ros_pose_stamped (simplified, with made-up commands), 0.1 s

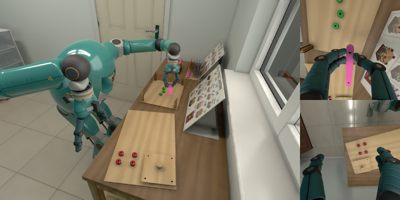R 365 -471 251, 0 0 -100, 0 100 0, 126, tips 0 -75 146, 12 74 147, -12 74 147. L 521 143 143, 1 -1 -100, 98 19 1, 13, tips 0 15 145, 12 -15 147, -12 -15 147. Base. Camera 671 -794 666, -24 79 -57, 95 31 3
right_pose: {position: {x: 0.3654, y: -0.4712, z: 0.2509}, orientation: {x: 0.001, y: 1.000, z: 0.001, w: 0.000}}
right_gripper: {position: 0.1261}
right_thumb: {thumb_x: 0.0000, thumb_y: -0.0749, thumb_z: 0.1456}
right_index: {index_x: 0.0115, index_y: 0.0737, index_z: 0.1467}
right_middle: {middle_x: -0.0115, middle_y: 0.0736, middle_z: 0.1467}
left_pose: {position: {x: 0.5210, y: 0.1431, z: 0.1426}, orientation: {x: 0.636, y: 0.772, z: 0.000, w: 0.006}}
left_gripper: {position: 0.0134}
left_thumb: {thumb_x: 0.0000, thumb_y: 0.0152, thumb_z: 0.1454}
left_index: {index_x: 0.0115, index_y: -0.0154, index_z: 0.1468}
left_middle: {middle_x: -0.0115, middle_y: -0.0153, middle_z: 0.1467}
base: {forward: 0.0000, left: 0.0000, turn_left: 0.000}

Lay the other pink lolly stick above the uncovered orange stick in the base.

right_pose: {position: {x: 0.3653, y: -0.4710, z: 0.2507}, orientation: {x: 0.001, y: 1.000, z: 0.000, w: 0.000}}
left_pose: {position: {x: 0.5109, y: 0.1964, z: 0.1424}, orientation: {x: 0.642, y: 0.767, z: 0.000, w: 0.006}}
left_gripper: {position: 0.0000}
left_thumb: {thumb_x: 0.0000, thumb_y: 0.0072, thumb_z: 0.1419}
left_index: {index_x: 0.0115, index_y: -0.0086, index_z: 0.1440}
left_middle: {middle_x: -0.0115, middle_y: -0.0077, middle_z: 0.1440}
base: {forward: 0.0000, left: -0.0001, turn_left: 0.000}
